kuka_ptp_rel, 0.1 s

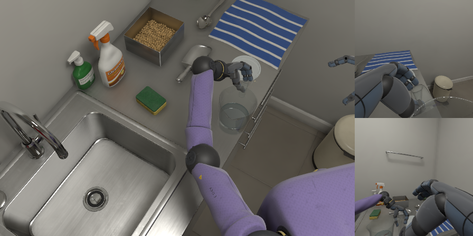R joints 59 37 -28 141 -130 78 -105, 423 -88 1240, 23 71 -66, 91 8 41, 83, tips 17 -11 104, 26 92 107, 7 92 107. L joints 68 11 -38 48 82 -75 -9, 620 67 1011, -38 -46 -80, -78 63 1, 33, tips 17 -16 106, 26 -65 107, 7 -65 107. Torso joints 375. Camera 1 451 1998, 48 -12 -87, -23 -97 0

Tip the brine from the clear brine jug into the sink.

L: PTP_REL {A1 -0.23, A2 0.10, A3 -0.02, A4 0.49, A5 -0.08, A6 0.05, A7 0.27}
L: GRIP(33.3)
